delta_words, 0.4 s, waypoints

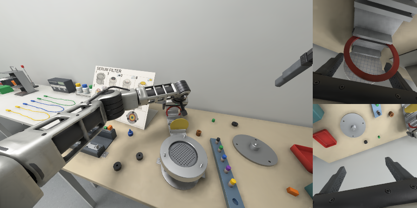R 362 90 231, 21 82 54, -91 -5 42, 97. L 100 350 532, -3 82 57, -100 0 -6, 101. Base. Head 19 32. Camera 406, 0 52 85, 100 0 0

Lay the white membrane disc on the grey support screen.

L right 0 close 15 B500500500
